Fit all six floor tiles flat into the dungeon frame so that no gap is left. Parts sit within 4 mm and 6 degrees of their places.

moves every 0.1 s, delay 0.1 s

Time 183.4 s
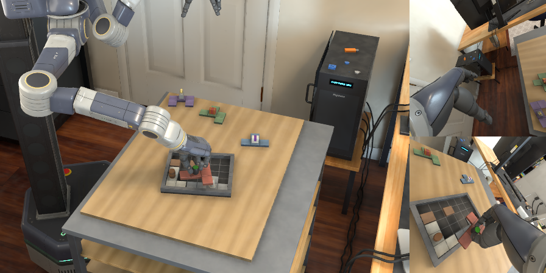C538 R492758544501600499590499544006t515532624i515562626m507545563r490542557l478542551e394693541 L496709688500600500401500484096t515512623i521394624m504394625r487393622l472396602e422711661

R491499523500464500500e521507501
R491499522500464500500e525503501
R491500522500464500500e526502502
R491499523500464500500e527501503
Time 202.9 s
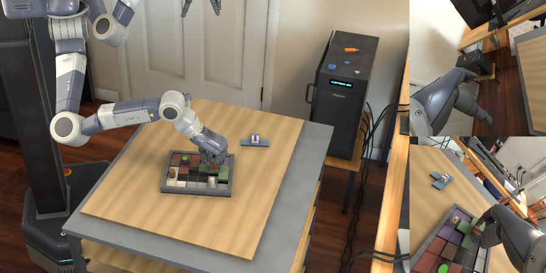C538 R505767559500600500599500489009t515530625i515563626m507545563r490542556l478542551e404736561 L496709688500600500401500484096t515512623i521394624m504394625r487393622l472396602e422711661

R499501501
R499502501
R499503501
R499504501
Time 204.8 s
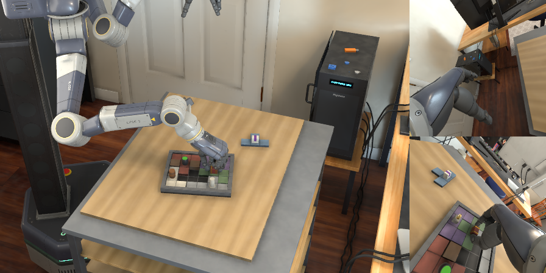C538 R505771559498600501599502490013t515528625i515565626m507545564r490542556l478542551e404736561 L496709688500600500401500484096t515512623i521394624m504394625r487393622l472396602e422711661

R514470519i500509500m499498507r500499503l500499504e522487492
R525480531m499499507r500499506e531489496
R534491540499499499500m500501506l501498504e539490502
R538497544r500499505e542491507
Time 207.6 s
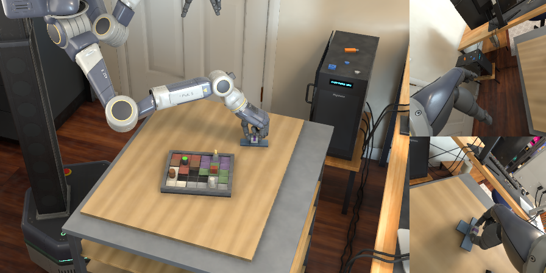C538 R539772597500600499600500492010t515528625i515561626m507544574r490540566l479539559e439730570 L496709688500600500401500484096t515512623i521394624m504394625r487393622l472396602e421711660

Ri502488496m500500497r500500497l501501497
R499497501t501513497m500500497r500500497l501500498
R498490500t501511497i502489496m500500497l500500498
R497480499i501490497m500500497r500500497l500500498e503491494
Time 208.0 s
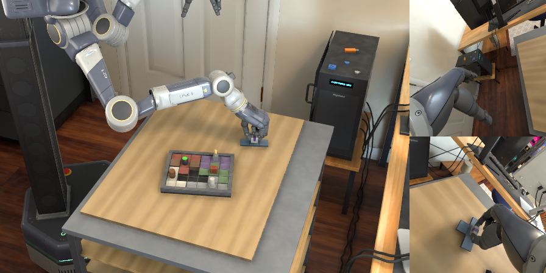C538 R539772597500600499600500492008t515529624i516561626m507544570r491540562l479540556e439730570 L496709688500600500401500484096t515512623i521394624m504394625r487393622l472396602e421711660

R493470495t501510497m500500497l500500498
R486465489i501491498m500500497r500501497l500501498
R475469478501500500500t501509498m500500497l500501498
R465477469501501500500m500500497r499501498e470501480
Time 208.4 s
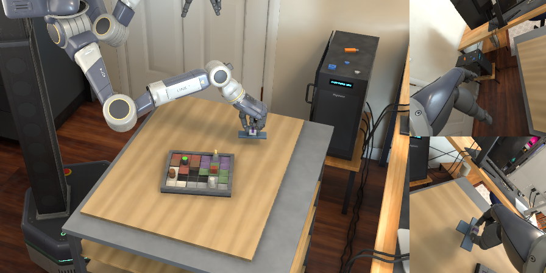C538 R536761594501600499600499492009t515529624i515561626m507544566r491540559l479540553e438727566 L496709688500600500401500484096t515512623i521394624m504394625r487393622l472396602e421711660

R460487464501501500500r499501499l500501499e462505482
R458495462e457509487
R457499461t501509498m500501499r500502499l500501499e455511491
R456500462501501501500e456510495
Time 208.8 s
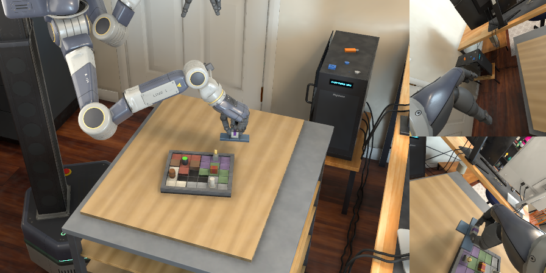C538 R519755579502600501600499491009t515529624i515561626m507544564r490541557l478541552e421729559 L496709688500600500401500484096t515512623i521394624m504394625r487393622l472396602e421711660

R457499462501501500500i501491497e457509498
R458500462e459507501
R461504466501501500500e464507504
R467509471e473512512
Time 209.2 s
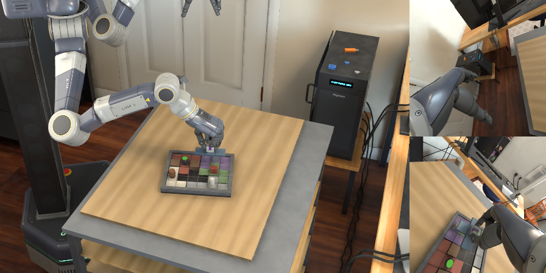C538 R501755562502600502599498490009t515529624i515561626m507545563r490543556l478542551e402734559 L496709688500600500401500484096t515512623i521394624m504394625r487393622l472396602e421711661

R477517480e487521522
R487522489e498525527
R494521496e504522524
R498516499e505515519
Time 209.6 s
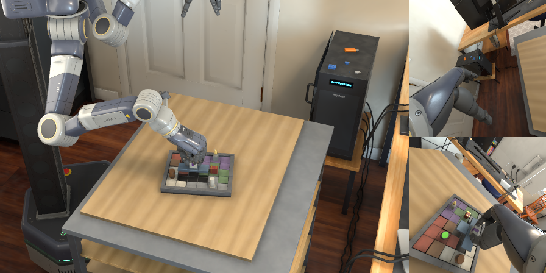C538 R490762553502600503599498489009t515529624i515561626m507545563r490543556l478542551e394742567 L496709688500600500401500484096t515512623i521394624m504394625r487393622l472396602e422711661

R499508501e504507510
R499502501e502502503
hold
hold
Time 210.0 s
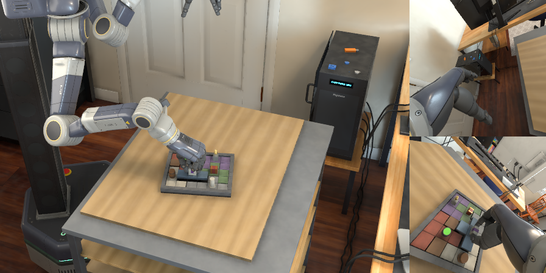C538 R490767552502600503599499489009t515529624i515561626m507545563r490543556l478542551e395746573 L496709688500600500401500484096t515512623i521394624m504394625r487393622l472396602e421711661

hold
R499499501
R498501501e503503505
R498502501e505506508
R499504501e505505508
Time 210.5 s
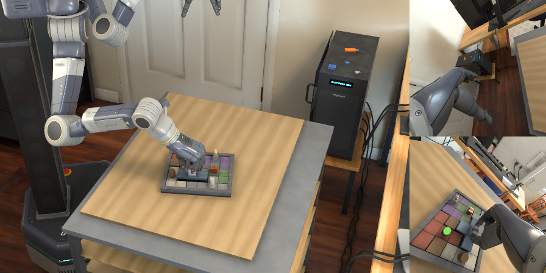C538 R490767552502600502599499489009t515529624i515561626m507545563r490543556l478542551e396747574 L496709688500600500401500484096t515512623i521394624m504394625r487393622l472396602e421711661

R499504500e504504507
R499504500e504504507
R499504501e504504506
R499503501e504504506
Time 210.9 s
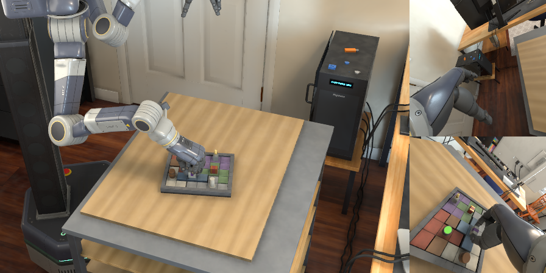C538 R490770552502600503599499489009t515529624i515561626m507545563r490543556l478542551e397749577 L496709688500600500401500484096t515512623i521394624m504394625r487393622l472396602e421711661

R499503500e504504506
R499503500e504503506
R499501501
R499500501
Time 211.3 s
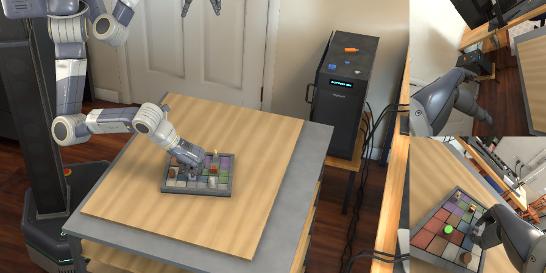C538 R490771552502600502599499489009t515529624i515561626m507545563r490543556l478542551e399751580 L496709688500600500401500484096t515512623i521394624m504394625r487393622l472396602e422711661

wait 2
Rt501506498i501494498
R499501501t500502500i500498500e503502504
Rt500499500i500501500e504502504
R499499501t500498500i500502500
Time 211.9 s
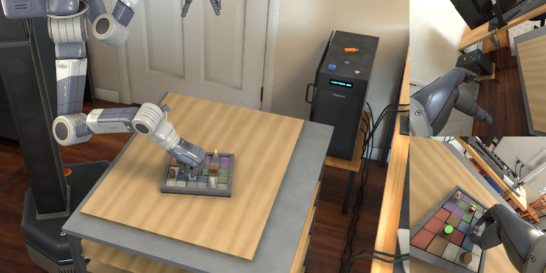C538 R490771552502600503599498489011t515528624i515562626m507545563r490543556l478542551e399752581 L496709688500600500401500484096t515512623i521394624m504394625r487393622l472396602e421711661

R499490501t500497500i500503500e505499499
R498480501t500496500i499504500
R497470502499502500500t500489500i499513500m500498503r500499502l500498504
R495463504499505500500t500487500i500516500m500499504r500498506l500499503
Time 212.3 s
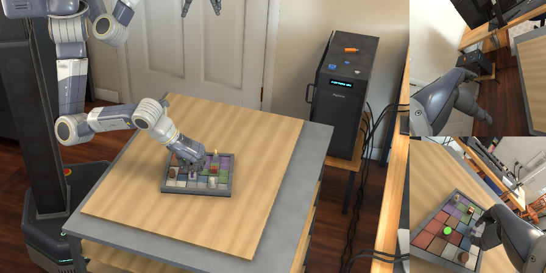C538 R490766552502600502599499489016t515524624i515566626m507545563r490543556l478542551e401751581 L496709688500600500401500484096t515512623i521394624m504394625r487393622l472396602e421711661

R490458507500510501500t500491500m499499508r500499505l501498506
R486456509500515501500m499499507r500499503l500500503
R484460512499518501500m500500506r500500502l500500503
R483468513499519501500r500500502l500500502
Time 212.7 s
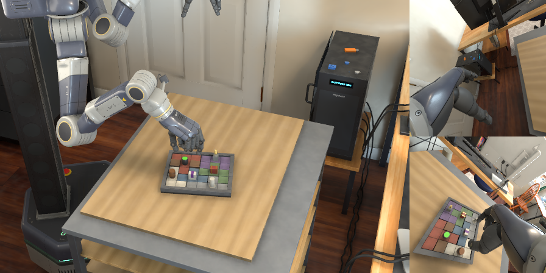C538 R485748555501600501596499471033t515514625i515580626m506543572r490541562l478540557e403748576 L496709688500600500401500484096t515512623i521394624m504394625r487393622l472396602e421711661

R484476511500518501500m500501502r500500502e505494491
R486483510500516501500r500500502e502493489
R488489508500512501500r500500502l501500501e502494491
R491492506500508501500
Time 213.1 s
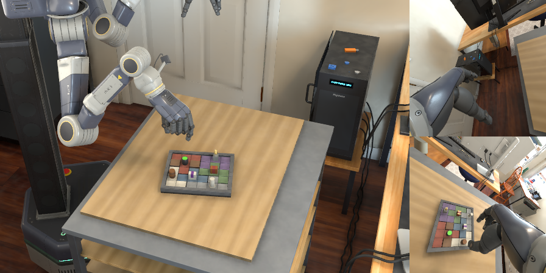C538 R479739560501600500585500448034t515513625i515581626m506544574r490541564l478540558e405746573 L496709688500600500401500484096t515512623i521394624m504394625r487393622l472396602e421711661

R495495503500504501500r500500502
Rl500499501
R499500501500500500500
hold
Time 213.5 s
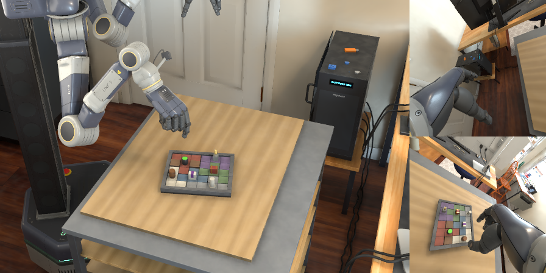C538 R477737561500600500582500443034t515513625i515581626m506544574r490541566l479539560e406745571 L496709688500600500401500484096t515512623i521394624m504394625r487393622l472396602e422711661

hold
hold
hold
hold
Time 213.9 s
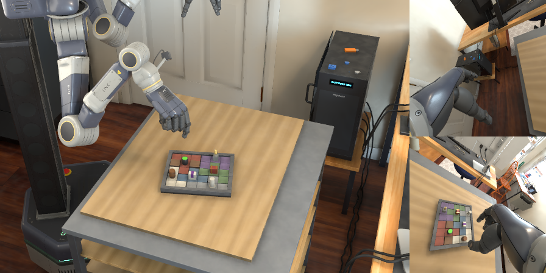C538 R477737561500600500582500443034t515513625i515581626m506544574r490541566l479539560e406745571 L496709688500600500401500484096t515512623i521394624m504394625r487393622l472396602e422711661

hold
hold
hold
